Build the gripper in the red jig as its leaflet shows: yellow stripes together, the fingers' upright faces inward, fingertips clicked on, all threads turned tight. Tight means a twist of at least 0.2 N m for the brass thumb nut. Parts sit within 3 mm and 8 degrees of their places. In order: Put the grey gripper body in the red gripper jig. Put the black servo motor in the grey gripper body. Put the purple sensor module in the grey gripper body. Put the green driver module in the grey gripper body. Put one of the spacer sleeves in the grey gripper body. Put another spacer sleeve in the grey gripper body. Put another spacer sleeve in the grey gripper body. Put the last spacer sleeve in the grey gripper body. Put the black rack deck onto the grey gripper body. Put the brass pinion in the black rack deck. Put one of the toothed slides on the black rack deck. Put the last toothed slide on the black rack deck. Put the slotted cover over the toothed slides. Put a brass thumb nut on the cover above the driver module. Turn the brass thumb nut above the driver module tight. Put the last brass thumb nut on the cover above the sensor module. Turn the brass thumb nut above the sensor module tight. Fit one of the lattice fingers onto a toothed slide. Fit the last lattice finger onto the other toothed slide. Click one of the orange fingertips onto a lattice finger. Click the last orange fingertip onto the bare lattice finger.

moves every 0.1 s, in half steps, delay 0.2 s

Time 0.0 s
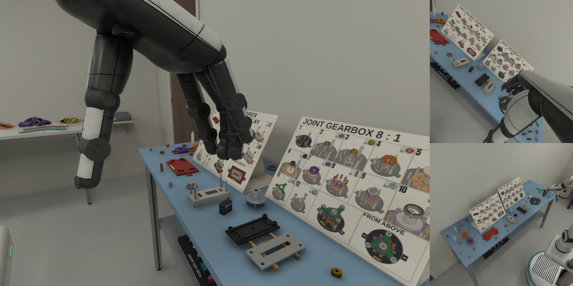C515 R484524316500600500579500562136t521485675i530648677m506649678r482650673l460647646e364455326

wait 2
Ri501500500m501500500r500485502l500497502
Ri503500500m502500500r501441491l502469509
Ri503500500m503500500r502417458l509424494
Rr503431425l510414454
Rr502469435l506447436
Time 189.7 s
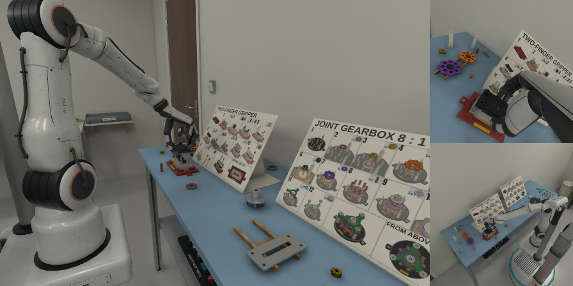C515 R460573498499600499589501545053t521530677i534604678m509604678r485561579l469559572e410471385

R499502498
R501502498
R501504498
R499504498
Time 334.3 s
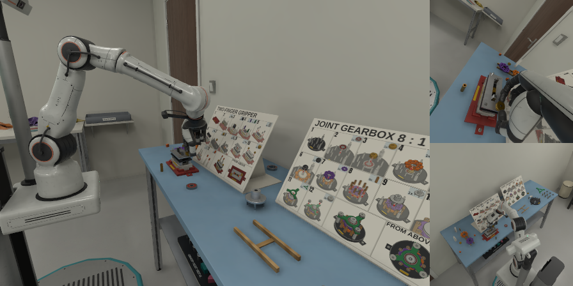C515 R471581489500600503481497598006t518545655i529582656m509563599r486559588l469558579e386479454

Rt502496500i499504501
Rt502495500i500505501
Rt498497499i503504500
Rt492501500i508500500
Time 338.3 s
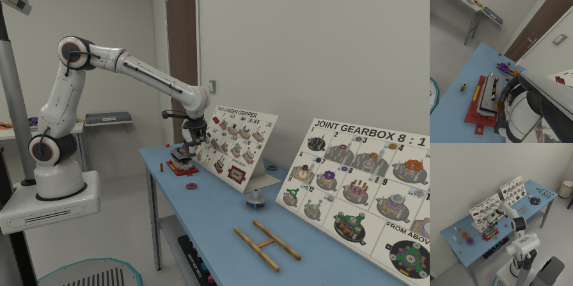C515 R471581489500600503481497598007t521544655i528582656m509563599r486559588l469558579e387479454

Rt501496500i500505500
Rt497498500i504503500
Rt491501500i509499500
Rt487504500i512496500
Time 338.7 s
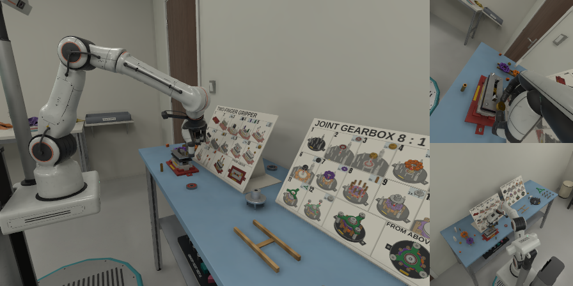C515 R471581489500600503481497598013t523540655i526586656m509563599r486559588l469558579e387479454

Rt488506500i510494500
Rt495507499i505494499
Rt502508498i499492498
Rt506509498i495491497
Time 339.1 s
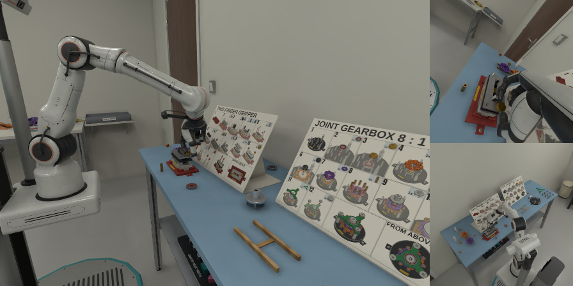C515 R471581489500600503481497598009t510543655i539584656m509563599r486559588l469558579e386478454

Rt507506499i495493498
Ri495494498
Rt507504498i495495497
Rt508504498i495495497
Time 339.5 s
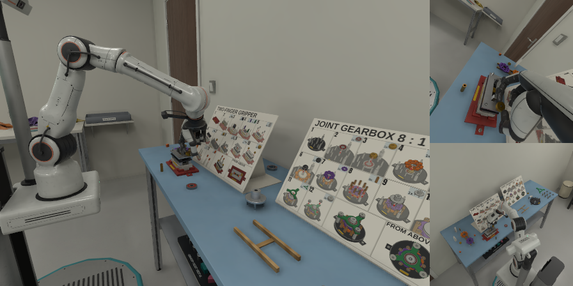C515 R471581489500600503481497598001t511549654i538578656m509563599r486559588l469558579e386478455

Rt510504498i495496497
Rt510504498i494496497
Rt510505497
Rt509506497i495495497
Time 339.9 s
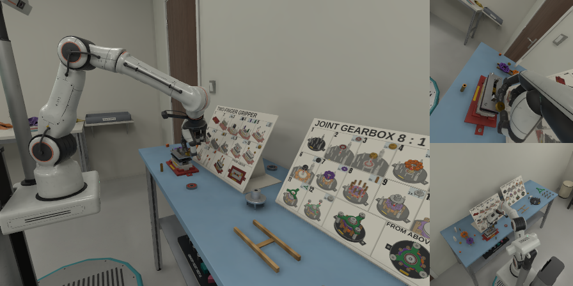C515 R471581489500600503481497598004t514546655i534580657m509563599r486559588l469558579e386479455

Rt509507497
Rt505499500i497501500
Rt503497500i499504500
Rt502495500i500506500
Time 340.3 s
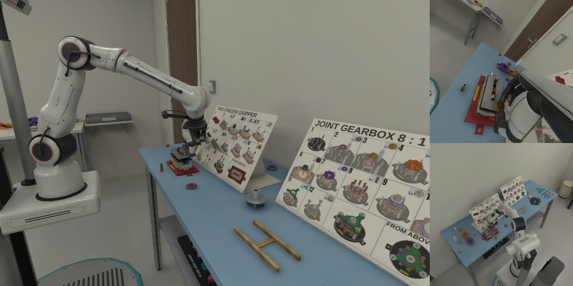C515 R471581489500600503481497598007t521544655i527582656m509563599r486559588l469558579e387479454

Rt499497500i502504500
Rt493500500i507501500
Rt487503500i511497500
Rt487506500i512494500
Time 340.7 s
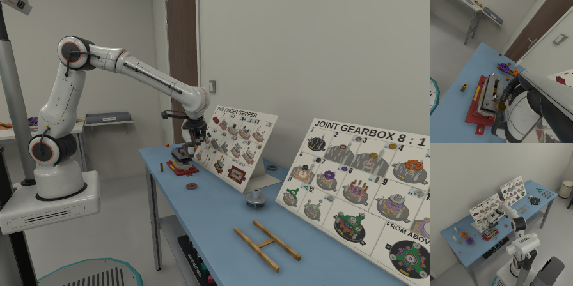C515 R471581489500600503481497598015t523539655i527588656m509563599r486559588l469558579e386478454

Rt492506499i507494499
Rt499507499i501493499
Rt505509499i496491498
Rt506509498i494491497
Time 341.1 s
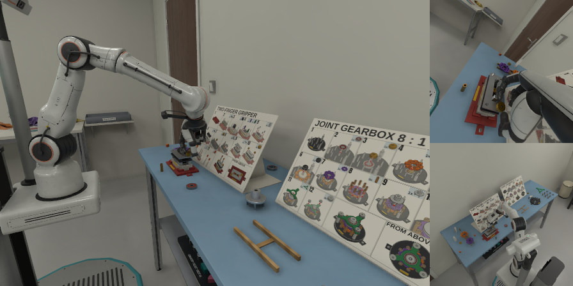C515 R471581489500600503481497598007t509544655i540583656m509563599r486559588l469558579e386478454

Rt507506499
Rt507505498i496495497
Rt508504498i496495497
Rt509504498i495495497
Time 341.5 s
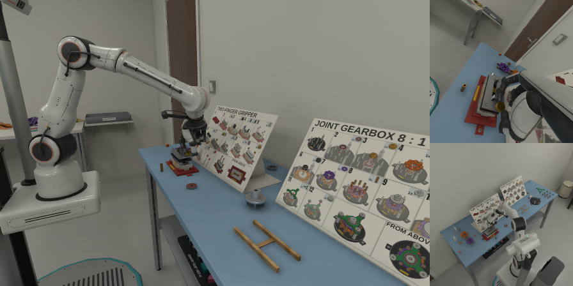C515 R471581489500600503481497598001t510549655i537579656m509563599r486559588l469558579e386478455

Rt510504498i494496497
Rt511505497i494495496
Rt510506497i494495497
Rt509507497
